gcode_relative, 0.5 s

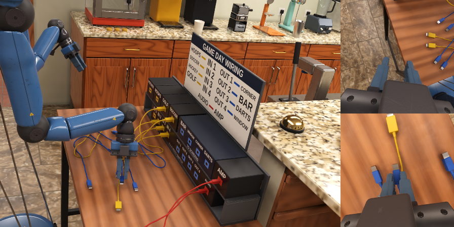R 421 -250 845, -10 -37 -92, -96 28 -1, 14. L 383 440 992, 52 -29 -81, -46 -89 2, 34. Base. Camera 81 -1300 1662, 38 81 -44, 92 -36 14

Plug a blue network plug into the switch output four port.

T1 G91 G1 X22.5 Y-6.3 Z104.2 A-4.6 B-13.1 C12.6 S0.0
